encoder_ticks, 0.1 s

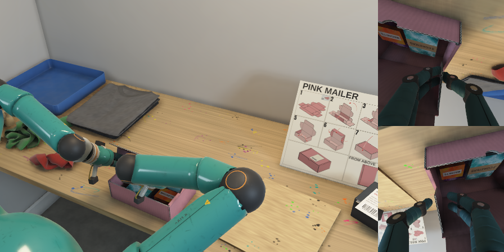R joints 144 67 -89 137 70 -85 21, 494 -100 129, 67 0 -74, 9 99 8, 28, tips 0 -25 145, 12 20 147, -12 21 147. L joints 150 65 -98 137 69 -81 29, 496 98 124, 68 1 -73, -15 98 -13, 0, tips 0 7 145, 12 -6 146, -12 -7 146. Torso joints 312. Base. Camera -228 -644 954, 69 45 -57, 52 -85 -4
3687,2809,1033,3606,2844,1081,2288,28,0,-25,145,12,20,147,-12,21,147,3759,2792,936,3609,2831,1128,2375,0,0,7,145,12,-6,146,-12,-7,146,312,0,0,2048

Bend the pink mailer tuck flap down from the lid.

3702,2799,1032,3606,2864,1060,2263,27,0,-24,145,12,21,147,-12,22,147,3758,2791,935,3608,2830,1128,2375,0,0,-20,128,12,16,134,-12,14,134,312,0,0,2048
